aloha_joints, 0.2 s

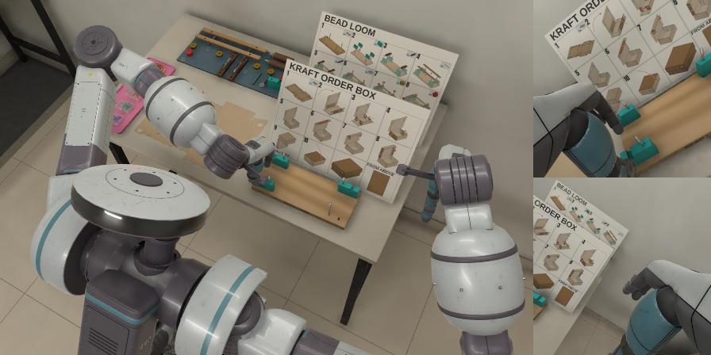R joints 120 90 -41 120 -87 94 -150, 546 -480 1126, 0 1 -100, 100 0 0, 119, tips 21 -14 152, 30 130 154, 6 130 155. L joints 143 30 -96 139 65 -94 109, 541 -28 888, 2 2 -100, -100 0 -2, 28, tips 21 -25 154, 22 -92 155, 9 -55 91. Torso joints 252. Base. Camera -93 -442 2068, 45 28 -85, 47 -88 -5
[2.497, 0.519, -1.677, 2.430, 1.127, -1.645, 1.904, 0.24, 0.021, -0.025, 0.154, 0.022, -0.092, 0.155, 0.009, -0.055, 0.091, 2.099, 1.576, -0.719, 2.096, -1.522, 1.635, -2.614, 1.00, 0.021, -0.014, 0.152, 0.030, 0.130, 0.154, 0.006, 0.130, 0.155, 0.252, 0.000, 0.000, 0.000]

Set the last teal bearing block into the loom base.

[2.540, 0.694, -1.698, 2.444, 1.117, -1.450, 1.624, 0.36, 0.021, -0.014, 0.154, 0.021, -0.102, 0.155, 0.009, -0.055, 0.092, 2.097, 1.575, -0.721, 2.098, -1.525, 1.635, -2.612, 1.00, 0.021, -0.014, 0.152, 0.030, 0.130, 0.154, 0.006, 0.130, 0.155, 0.254, 0.000, 0.000, 0.000]
